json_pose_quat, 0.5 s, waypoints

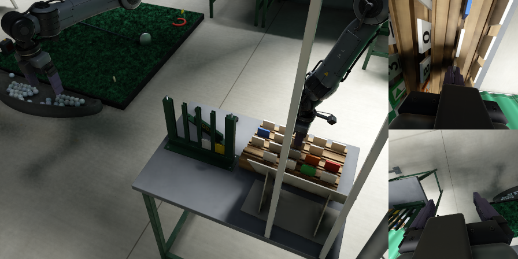R 501 -405 357, 0 0 -100, 0 -100 0, 94. L 155 364 66, 0 0 -100, -100 4 0, 5. Base. Camera 1054 428 1022, -61 -34 -72, -43 90 -6
{"right": {"position": [0.501, -0.405, 0.357], "rotation": [0.000, 1.000, 0.000, 0.000], "gripper": 0.094}, "left": {"position": [0.155, 0.364, 0.066], "rotation": [0.002, -0.691, 0.723, -0.002], "gripper": 0.005}, "base": [0.000, 0.000, 0.000]}

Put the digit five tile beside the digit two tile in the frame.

{"left": {"position": [0.165, 0.339, 0.156], "rotation": [0.001, -0.693, 0.721, 0.000], "gripper": 0.000}}
